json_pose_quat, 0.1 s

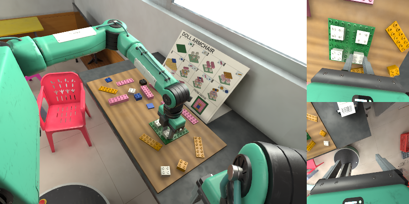R 442 -335 268, 0 0 -100, 0 -100 0, 110. L 567 32 38, 1 0 -100, 17 -98 0, 31. Base. Camera 288 -346 642, 34 64 -69, 92 -39 8
{"right": {"position": [0.442, -0.335, 0.268], "rotation": [0.000, -1.000, 0.000, 0.001], "gripper": 0.110}, "left": {"position": [0.567, 0.032, 0.038], "rotation": [0.001, -0.996, -0.088, -0.004], "gripper": 0.031}, "base": [0.000, 0.000, 0.000]}

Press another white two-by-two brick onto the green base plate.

{"right": {"rotation": [0.000, -1.000, 0.000, 0.000]}, "left": {"position": [0.568, 0.032, 0.027], "gripper": 0.021}}
